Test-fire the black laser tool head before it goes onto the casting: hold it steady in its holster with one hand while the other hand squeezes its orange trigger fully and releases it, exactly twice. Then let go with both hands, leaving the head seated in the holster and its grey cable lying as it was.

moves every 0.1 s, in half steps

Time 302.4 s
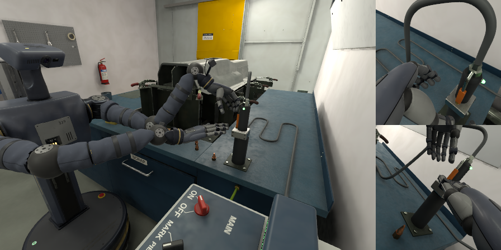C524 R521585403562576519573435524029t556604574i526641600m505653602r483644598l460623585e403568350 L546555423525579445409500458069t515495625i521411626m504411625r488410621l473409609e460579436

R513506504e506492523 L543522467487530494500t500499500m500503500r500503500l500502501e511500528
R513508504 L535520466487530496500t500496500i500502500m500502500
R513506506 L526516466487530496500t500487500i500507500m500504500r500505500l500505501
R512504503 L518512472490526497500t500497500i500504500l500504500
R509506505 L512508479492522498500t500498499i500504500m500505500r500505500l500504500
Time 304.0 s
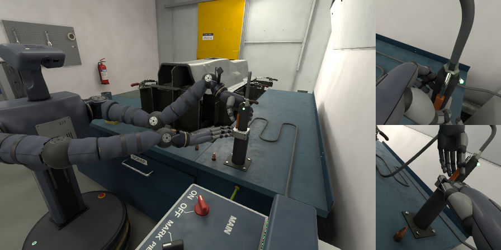C524 R526589405562576519573435524029t556604574i526641600m505653602r483644598l460623585e405568360 L553560412506570429400500492049t515484624i521419626m504421626r488422621l473420609e462575442

Li500507499
R496498499 Li500508499m500503499
Li500508499
Li500508499
Li500508499m499502500
Ri500501499 Li499509499
hold
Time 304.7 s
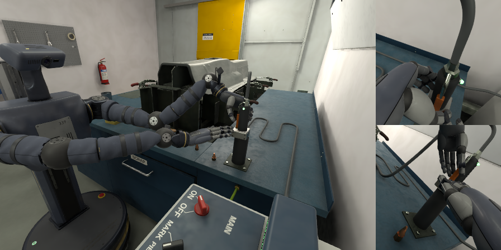C524 R526589405562576519573435524029t556604574i526642599m505653602r483644598l460623585e405568359 L553560412506570429400500492048t515484624i521420625m503422625r488422621l473420609e462575442

Ri500502497 L499498498i499509499
R501502498i500501498 L501500498i500510499
R501504498 L502500501
Ri500500499 L501498502m501501500
Ri500501499 L499498504m501500500
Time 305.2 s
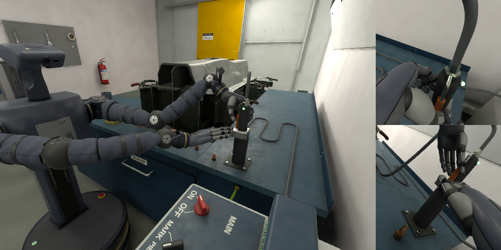C524 R526590405562576519573435524028t556604574i526640602m505653602r483644598l460623585e405568360 L554560412505570429400499492045t515484624i521424625m504424625r488422621l473420609e463574442

Ri500501499 Lm501499500
Li499506499
Ri501502498 Lm500499500
Ri501503496 Li499505499
R498502499
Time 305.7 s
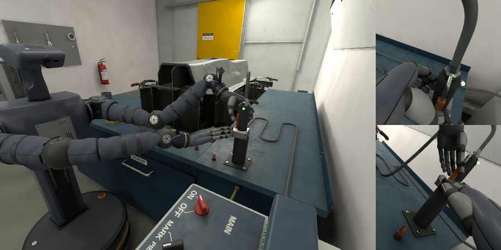C524 R526590405562576519573435524029t556604574i527642599m505653602r483644598l460623585e405568360 L554560412505570429400499492046t515484624i521424625m504422625r488422621l473420609e463574442

R498506499i500501499
R498508499i500502498 Li500504500
R498508499i500501499m500499502
R498506499i500501498m500499502
R500504500i500501498 Li500504500
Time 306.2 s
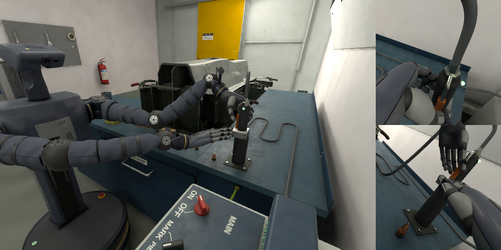C524 R526592405562576519572435524031t556604574i527642599m505656599r483644598l460623585e405569359 L554560412505570429400499492046t515484624i521423625m504422625r488422621l473420609e463574442

Ri500501499m499497504
Ri500500499m499497504 Li500504500
Ri500501499
Ri500501498 L500500500500502500500i500504499
L502500501500506500500
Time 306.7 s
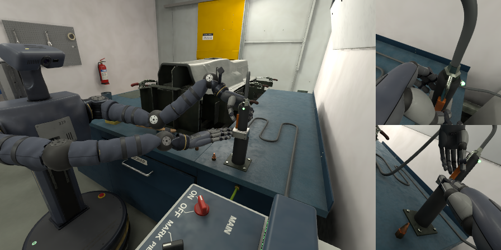C524 R526592405563576519572435524031t556604574i527643598m504656599r483644598l460623585e405569360 L554559412505570429400500493046t515484624i521423625m504422625r488422621l473420609e463574443

Rm499497504 L501500502500508500500i501503499
R498504499i500499500m499496504 L501500502500508500500
Ri500499500 L501500502500506500500
Ri500499500 Li500502500
Ri500505494m500493507
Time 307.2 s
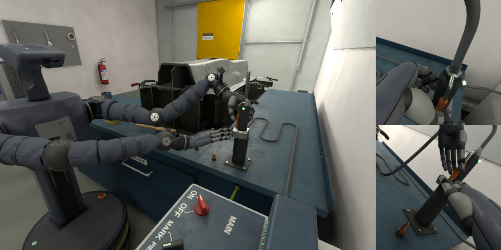C524 R526592405563576519572435524028t556604574i526637604m504656598r483644598l460623585e405570360 L554560413501570429400499498046t515484624i522424625m504422625r488422621l473420609e463572444

hold
Li499501500
R498504499i501503496 Lt500497500i499502500m500501500r500506500l500507500
Ri500499500 L501500498t501490499i500505500m500503500
Lt501481497i500510499m500505499
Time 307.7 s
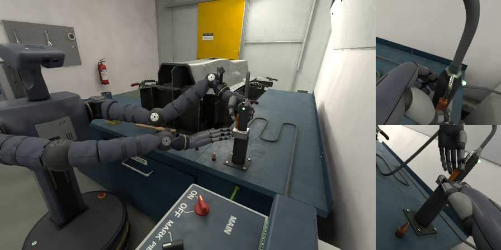C524 R526592404563576519572435524029t556604574i526640601m504655599r483644598l460623585e405570359 L554560413501570429400500498043t515481624i521424625m504423625r488426622l473425609e463572444

Ri500503496 Lt501482496i500510498
Ri501505494 L502500501t501478494i499514497m500505498
Lt501483495m500504499
Rm500497504 L504498501t502480494i499518496m500508498r500504500l500504500
R498500501499500502500 Lm500508499
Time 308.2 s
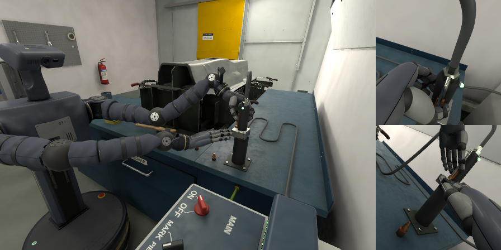C524 R526592404562576518572435524027t556604574i527641601m505650605r483644598l460623585e405570359 L555560412501570429400499498031t516474623i521427625m504428624r488430622l472428609e463571444

Rm499498503 Lt501483496i500516497m500506499r500504500
Ri500499500m500503497 Lt501485496i500514497
Ri500503496m500504496 Lt500486497i500511498m500504499
Rm500503496 Lt500489497i500510498m500503499
Lt500491498i500509498
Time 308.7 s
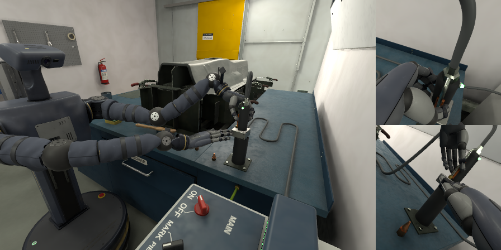C524 R526592405562577518573436524028t556604574i526640601m504653603r483644598l460623585e405569359 L555560412501570429400499498032t515475623i521427625m504428625r488432621l472430609e464571445

Lt500492499i500508499m500502500
Lt500493499i499509499
R500496500i500499500
R500488500i500503496 Li499508498
R498484499 L498500499501498498500t500494499i500506498
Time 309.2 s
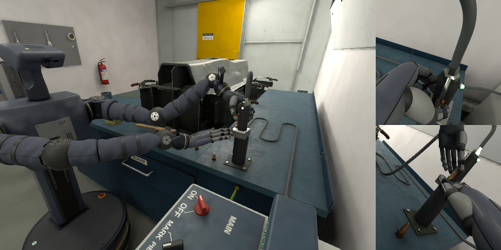C524 R526591405562577518573436524027t556604574i526639603m504653602r483644598l460623585e405569359 L555559412501570429400499498033t515476624i521427626m504428625r488432621l472430609e464571445

R498484499 L496500499500494500500t500496500i500505499m500501500
R500488500 L494500498500488500500i500506499
R500494500i500499500 L493500496500484500500t500495499i500508499
Ri501503496 L491500495500484500500
L491500495500488500500t500498499i499506499
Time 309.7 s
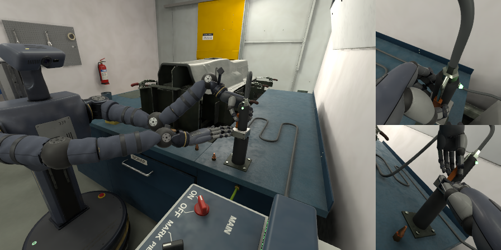C524 R526589405562577518573436524028t556604574i526639602m504653602r483644598l460623585e405567359 L554560412511570430401500485033t514474624i522426626m504426626r488432621l472430609e462576441

L492500498500492500500t501499500i499506499
L494498498m500504499
Lt502497499i499510498m501505498
Ri500499500
Ri500503497
L496498499t501489498i499514497m500507498
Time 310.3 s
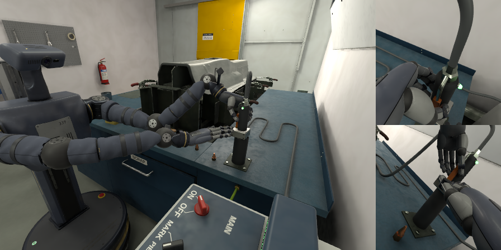C524 R526589405562577518573436524028t556604574i526639602m504653602r483644598l460623585e405567359 L554560412512570430401500483033t515474623i521426625m505426625r488432621l472430609e462577440

L498498499t502479494i499519495m500510497
Ri500500499 Lt503477493i499520495
Ri500500499 L500498500t503476492i499521495m500511497r500501500l500501500
Ri500500499 L500498500500496500500
Ri500503496 L498498499500488500500
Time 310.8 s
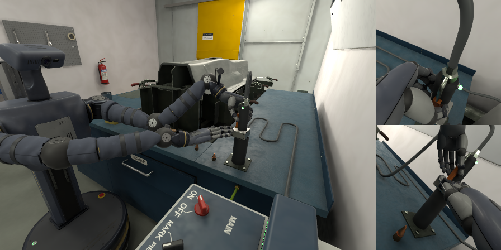C524 R526589405562577518573436524028t556604574i526640601m504653602r483644598l460623585e405567359 L554560412513570430402500482031t514474623i520427625m504428625r488433621l472431609e462577440

L495500496500482500500t503478493i500518495
L496500493500478500500t503481495i500516496m500508498e495520495
L496500493499478502500t503483495e497518503
L497500497500482500500t503484496i499515497
L497500497500488500500
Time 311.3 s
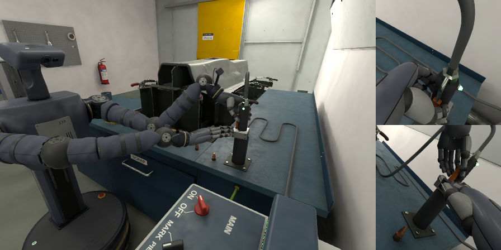C524 R526589405562577518573436524028t556604574i526640601m504653602r483644598l460623585e405567359 L554560411526570434407500464031t514474624i521428626m504428625r488433621l472431609e460582439

Lt504482495i499515496
Lt504478494i500517496m501509498
Lt504475492i500519495m501509497
Lt504474491m500510497
R499500498 Lm500510497
R499504496
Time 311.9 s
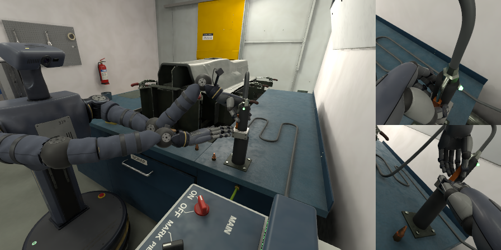C524 R526589405562577518573436524028t556604574i526640601m504653602r483644598l460623585e405567359 L554560411527570434408500462031t515474624i522428626m504428625r488433621l472431609e460582438

R502508494
R502510494
R501512498 Lt505476492
R500512500m500499502
R500510500m500499502
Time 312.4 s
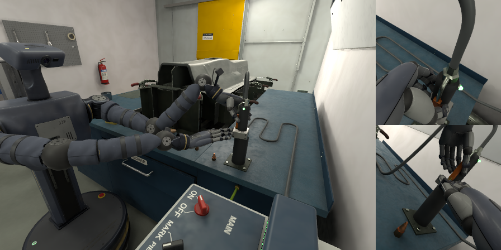C524 R526592404562576519572435524029t556604574i526641601m504656599r483644598l460623585e405569359 L554560411527570434408500462031t515474624i522428626m504428625r488433621l472431609e460582438

R498510499m500498503 Lt504477493
R498510499m500496505
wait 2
Rm500494507 Lt503483496i499514497m500507498
Rm500493508 Lt501494499i499505499m500502499
Rm500492509 Lt500501500i500499500m500499500r500499500l500499500
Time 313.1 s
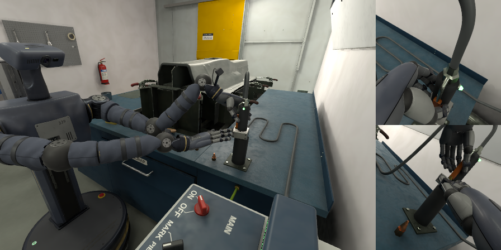C524 R526593404563576519572435524030t556604574i526641601m504657597r483644598l460623585e405570359 L554560411527570434408500462032t515474624i521427626m504428625r488433621l472431609e460582438

Ri500499500m500492509 Lt500502500i500498500m500498500r500497500l500497500
Ri501503496m500492510 Lt500503500i500498500m500498500
Rm500491510 L501500498i500499500
Rm500490511 Lt500505500i500497500m500496500r500495500l500495500
Rm500489511 Lt500507500i500495499m500494500r500491500l500491500
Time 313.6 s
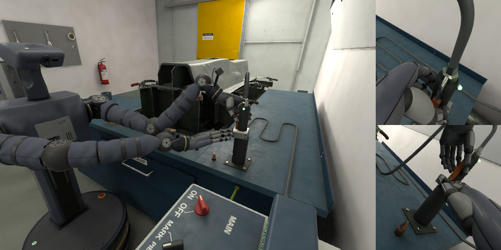C524 R526592404563575519572434524030t556604574i527640601m504656599r483644598l460623585e405570359 L554559410527570434408500462038t514477624i521424626m504424625r488430621l472428609e460582438

Rm500489511
Ri500499500m500489511 Lt501504500i500499500m500499500r500495500
Ri500503496 Lt501505500i500498500m500499500r500495500l500495500
Rm500490511 Lt501505500m500499500r500495500l500495500
Lm500498500
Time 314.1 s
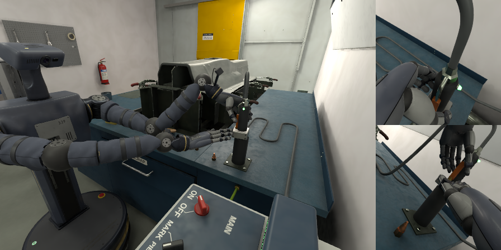C524 R526592404563575519571434524029t556604574i526640601m504655600r483644598l460623585e405570360 L554559410527570434408500462053t515486624i521419625m504419625r488419622l472416609e460582438

Rm500489512
Ri500499500m500488513
Ri500503496
L500502500
hold
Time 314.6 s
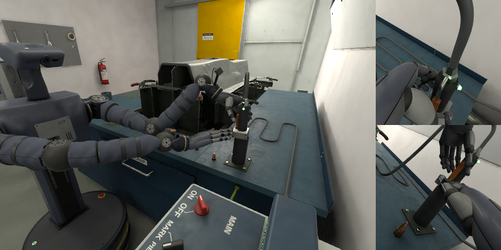C524 R526592404563575519571434524029t556604574i526641601m504654601r483644598l460623585e405570360 L553559410527570434408500462055t515488624i521418625m504418625r488417621l472415609e460582438

Rm500489511
L502502501500506500500
Ri500499500 L502502501500514500500
Ri501503496m500488511 L505502505500522500500
Ri501503496m500488512 L507502506500530500500
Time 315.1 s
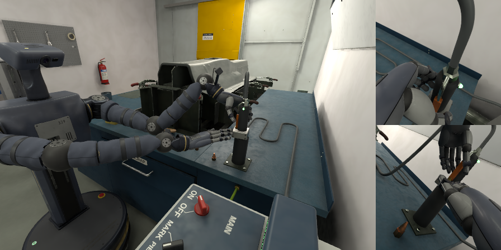C524 R526592404564575519571434524028t556604574i526640602m504654601r483644598l460623585e405570360 L553559411519570431403500474055t515488624i521418625m504418625r488417621l472415609e461581440

L505500505500534500500
Rm500487512 L505502505500532500500
L505502504500524500500
L503500503500516500500t500498500i500503500m500503500r500503500l500503500
L499500502500508500500t500494500m500501500
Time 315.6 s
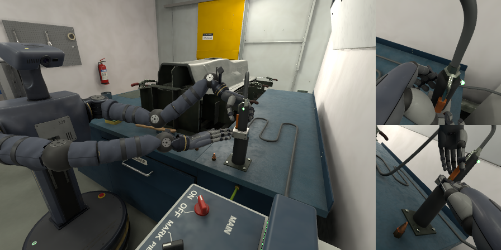C524 R526592404564575519571434524028t556604574i527640601m504654601r483644598l460623585e405570360 L553559412503571429400500497055t515488624i521419625m504418625r488418621l472415609e463574445

Rm501487513 L498502501t500497500i500503500m500503500
L496504499t500495500m500501500r500505500l500505500
Lt500490499i499506499m500503499r500505500
L498502499t501486498i499509499m500503499
Rm500487513 Lt500503500i500503500m500501500r500498500l500498500
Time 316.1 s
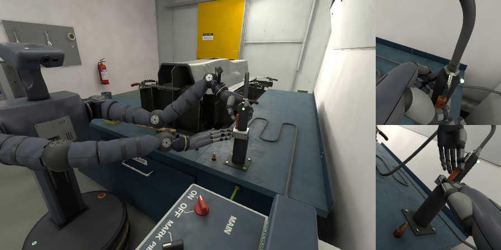C524 R527592404564575519571434524028t556604574i527640601m505654602r483644598l460623585e405570360 L552559412502570429400500497040t516476623i521419625m504421625r488424622l472422609e463575445

Lt499509501
Lt499510501i500504500
Lt500501500i500502500r500503500l500503500
Lt501490499i499505500m500502500
Rm500487512 Lt501481497i499509499m500504499
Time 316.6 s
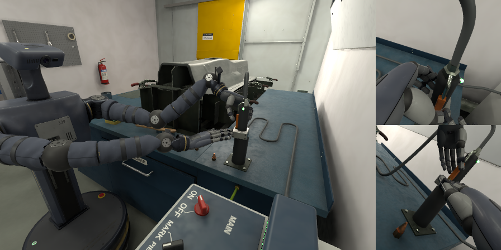C524 R527592404564575519571433524028t556604574i527640601m505653602r483644598l460623585e405570360 L552559412502570429400500497045t515479624i521418625m504421625r488424622l472423609e463575445

L501504498500498500500t502475494i499514498m500507498
L501504498499496502500t502480494i500515498
L502502499t501479493i500518497m500509498
L502502499502498501500t501482494
Lt501479493i499520496m500511498r500503500l500503500
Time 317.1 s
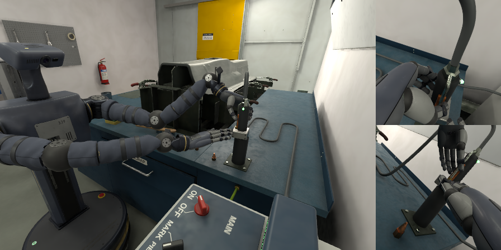C524 R526592404564575519571433524028t556604574i527641601m505653602r483644598l460623585e405570360 L552559412504571429400500495034t516471623i521421625m504423624r488425622l472423609e463575445

L502502499500498500500t502480494i499519497r500504500l500504500
Lt502481494i499518497
Lt501484496i499515498m501508499
Ri500499500 Lt501487496i499513498m501506499
Ri500503496
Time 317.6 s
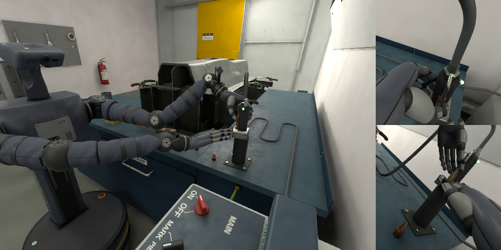C524 R526592404564575519571433524027t556604574i526639602m504653602r483644598l460623585e405570360 L552559412505571429400500494034t515472623i521421625m504424625r488429622l472427610e463575445

Lt501485496i500514498m500507499
Lt502479493i500517497m500509498
L501504498499498502500t502477492i500518497
Rm500488511 L501504498499496502500t502476492i499519497m501510498r500501500
L501502498500496500500l500501500
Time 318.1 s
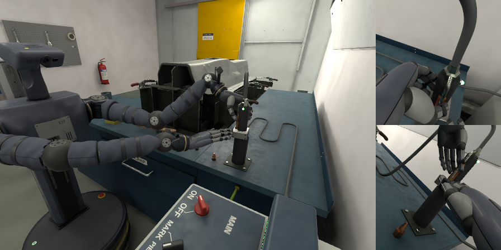C524 R526592404564575519571433524028t556604574i526641601m504653602r483644598l460623585e405570360 L552559412506570429400500492034t515471623i521422625m504424625r488429622l472427610e463576444

Ri500499500 Lt503478493
Ri500503496
Lt503481494i499517497m500509498
Rm500488512 Lt502483495i499516497
Lt502487496i499512498m500506498
Ri500499500 Lt501496499i500504500m500502500
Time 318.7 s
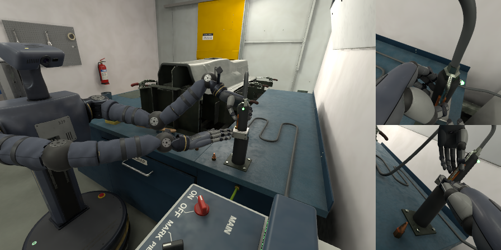C524 R526592404564575519571434524028t556604574i526641600m504653602r483644598l460623585e405570360 L552559412506570429400500491034t515472623i521422626m504424625r488430621l472428610e463576444

Ri501503496 L502504499500502500500t500501500i500499500m500499500r500499500l500499500
L502504499500504500500t500502500i500498500m500498500r500497500l500497500
L502504499499506502500i500499500r500498500l500498500
Lt501500500i500499500m500498500r500497500l500497500
L504502501500504500500t500505500i500495500m501495500r500493500l500493500
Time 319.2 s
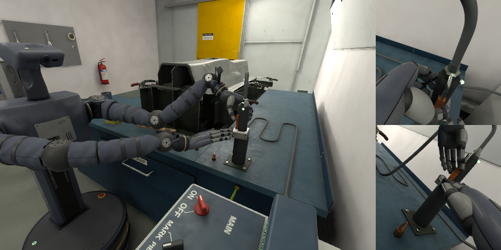C524 R526592404564575519571434524028t556604574i527641600m504653602r483644598l460623585e405570360 L552559412503570429400500495041t515476623i521418626m504421625r488427622l472425610e463575445

Ri500499500m501488512 Lt501516501i500490500m501489500r500488500l500487500
Ri500503496 L506502502t500518501m500491500r500489500
Ri500503496 Lt500511501i500498500m500498500
Lt500503500i500505500m500503500
Rm499488511 Ll501500500
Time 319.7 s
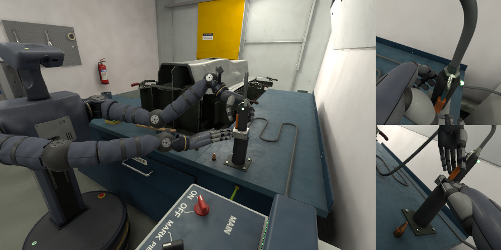C524 R526592404564575519571434524028t556604574i526640601m505653602r483644598l460623585e405570360 L553559412503570429400500496065t515492625i521412626m504413625r488415622l472412610e463574445

Lm500502500
hold
Rm499489511
L502504501
L504506501
hold
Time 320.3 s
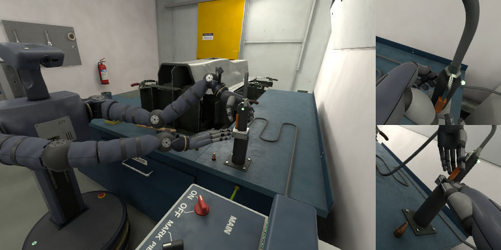C524 R526592404564575519571434524028t556604574i526640601m505653602r483644598l460623585e405570360 L553560412503570429400500496062t515491625i521415626m504415626r488415622l473412610e463575445

hold
hold
R498502499 L503500505500496500500t500502500i500498500m500498500r500498500l500498499
R496492499 L503500511500490500500t500504500i500496500m500496500r500496500l500496499
R494486498 L498498516502486501500l500497499
R490484497m499491508 L493492519504484501500t500504500i500497500m500496500r500496500
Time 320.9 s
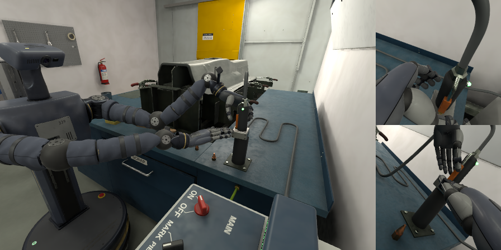C524 R526589404563576519572435524025t556604574i526640601m504647609r483644598l460623585e405569358 L553559415508571430401500488068t515495625i521411626m504412626r488411622l473409608e463577445

R481484494m499492507 L483484529506478502500r500498500l500499500
R469486491m500500499e488492447 L474480538506474502500
R452486484m500507493e481504428 L464472546504474501500e500512500
R440488479m501509491e474516418 L454464551504474501500e499512504
R432490474m501508493e470504416 L443458554506474502500
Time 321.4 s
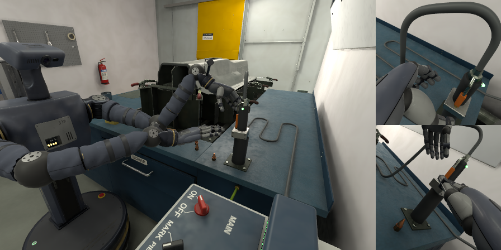C524 R514586399562576518572435524026t556604574i526641601m504649606r483644598l460623585e401569343 L544552427524574437407500464072t515497625i521410626m504410625r488409622l473409608e462581445

R431496478m501505495e468498424 L438458551505474504500
R439494480 L442460544505478504500
R449498483 L449466533503482503500
R463500490 L462474522504486501500
R477500493 L475482514502490501500
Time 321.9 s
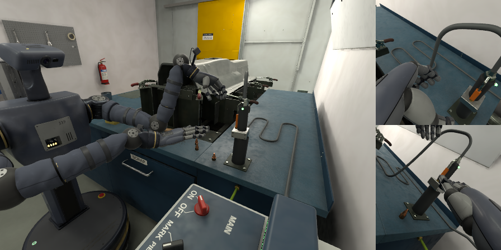C524 R500584395562576519572435524028t556604574i526641601m505653602r483644598l460623585e393571327 L531543437534576445415500447072t515497625i521410626m504410625r488409622l473409608e463581446

R488498497i500499500 L488492507
Ri500503496
R500500500
L500500500
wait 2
L498498499
R502502501i500499500 L496496499
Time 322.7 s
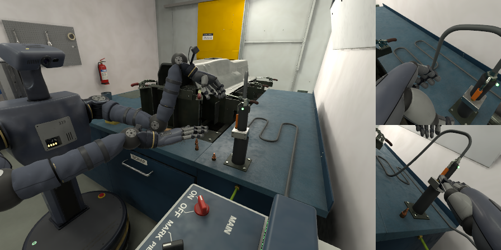C524 R499584395562577518573436524028t556604574i526641601m505653602r483644598l460623585e392571326 L530542438534576445415500447072t515497625i521410626m504410625r488409622l473409608e463580446

Ri501503496
hold
hold
hold
Ri500499500
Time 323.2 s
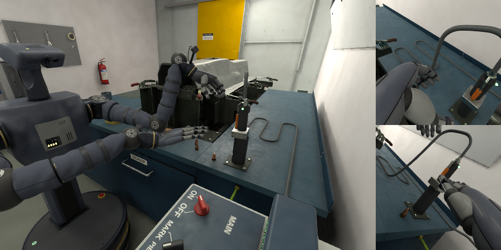C524 R500585395562577518573436524028t556604574i527641600m505653602r483644598l460623585e393571326 L530542437534576445415500447072t515497625i521410626m504410625r488409622l473409608e463580446

Ri500503496
hold
hold
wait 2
Ri500499500
Ri500503496
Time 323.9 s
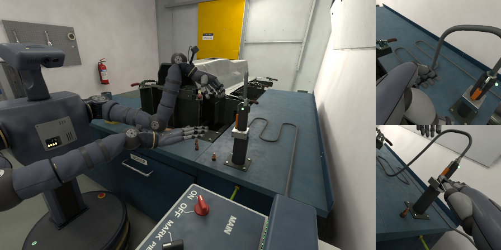C524 R500585395562577518573436524028t556604574i526640601m505653602r483644598l460623585e393571326 L530542437534576445415500447072t515497625i521410626m504410625r488409622l473409608e463580446

hold
hold
Ri501503496
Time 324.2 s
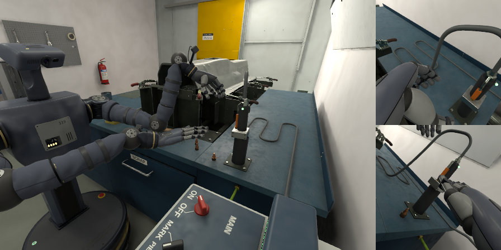C524 R500585395562577518573436524028t556604574i526641600m505653602r483644598l460623585e393571326 L530542437534576445415500447072t515497625i521410626m504410625r488409622l473409608e463580446

Ri500499500
Ri501503496
hold
hold
Ri500503496
Ri500499500
Ri500503496
hold
hold
hold
Ri500499500
Ri500502497
hold
hold
Ri501504495
done
